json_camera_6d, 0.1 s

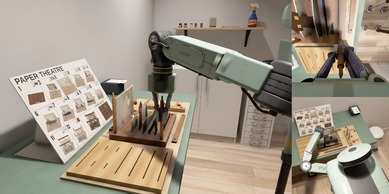R 53 67 742, 0 95 31, 96 8 -26, 9. Base. Camera 1229, 0 -95 -31
{"arm": {"position": [0.053, 0.067, 0.742], "rotation": [0.272, -0.295, 0.916, 0.962, 0.080, -0.260], "gripper": 0.009}, "base": [0.000, 0.000, 0.000]}

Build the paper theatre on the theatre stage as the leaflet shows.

{"arm": {"position": [0.053, 0.070, 0.743], "rotation": [0.272, -0.296, 0.916, 0.962, 0.080, -0.260], "gripper": 0.006}, "base": [0.000, 0.000, 0.000]}
